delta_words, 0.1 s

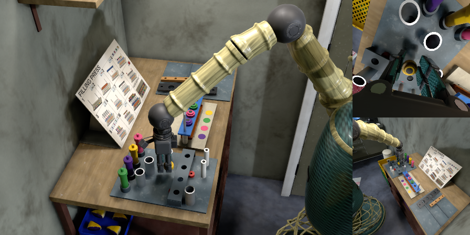R -78 1055 947, 0 100 0, -1 0 100, 36. Camera 1140, -2 66 75, 100 3 0

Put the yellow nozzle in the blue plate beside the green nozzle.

R up 50 away 2 ccw 1 close 6
